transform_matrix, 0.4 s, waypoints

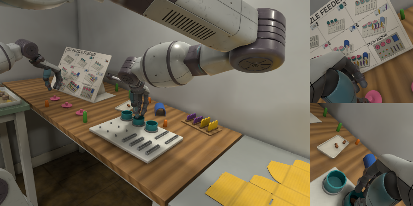R 549 -83 77, 3 0 -100, 99 10 3, 12, tips 21 42 153, 34 75 155, 9 75 154. L 534 494 80, 1 0 -100, -100 -8 -1, 22, tips 21 -37 153, 34 -79 155, 9 -80 155. Base. Camera -222 -571 473, 83 44 -35, 49 -87 8
right matrix: -0.104 0.994 0.027 0.549 0.995 0.104 0.004 -0.083 0.001 0.027 -1.000 0.077; gripper: 0.012; thumb: 0.021 0.042 0.153; index: 0.034 0.075 0.155; middle: 0.009 0.075 0.154
left matrix: 0.084 -0.996 0.006 0.534 -0.996 -0.084 0.004 0.494 -0.003 -0.006 -1.000 0.080; gripper: 0.022; thumb: 0.021 -0.037 0.153; index: 0.034 -0.079 0.155; middle: 0.009 -0.080 0.155
base: 0.000 0.000 0.000

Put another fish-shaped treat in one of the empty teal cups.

right matrix: 0.169 0.985 0.019 0.641 0.986 -0.169 0.004 0.022 0.007 0.018 -1.000 0.094; gripper: 0.021; thumb: 0.021 0.037 0.153; index: 0.034 0.079 0.155; middle: 0.009 0.079 0.155
left matrix: 0.084 -0.996 0.006 0.534 -0.996 -0.084 0.004 0.494 -0.003 -0.006 -1.000 0.081; thumb: 0.022 -0.038 0.153; index: 0.034 -0.080 0.155
